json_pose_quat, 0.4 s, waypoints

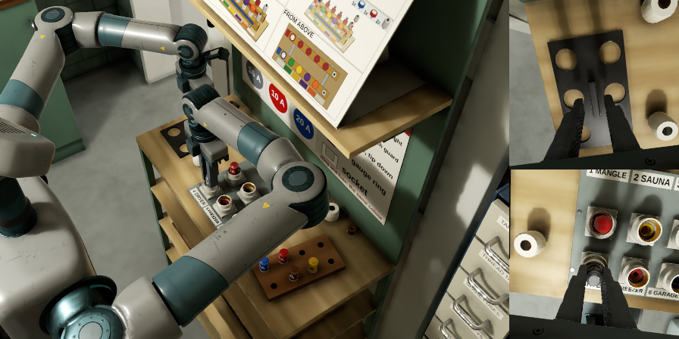R 500 120 59, 0 0 -100, -5 -100 0, 20. L 598 324 54, 1 0 -100, -6 -100 0, 30. Base. Camera 54 -696 1202, 37 52 -77, 81 -59 -1
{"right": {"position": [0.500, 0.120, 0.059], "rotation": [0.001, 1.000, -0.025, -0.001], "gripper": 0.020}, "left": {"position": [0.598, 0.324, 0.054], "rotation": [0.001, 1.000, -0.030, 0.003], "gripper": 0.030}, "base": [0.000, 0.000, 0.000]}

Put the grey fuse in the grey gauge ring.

{"right": {"position": [0.500, 0.120, 0.058], "rotation": [0.000, 1.000, -0.026, 0.003], "gripper": 0.040}, "left": {"position": [0.598, 0.323, 0.054], "rotation": [0.000, 1.000, -0.030, 0.007]}}
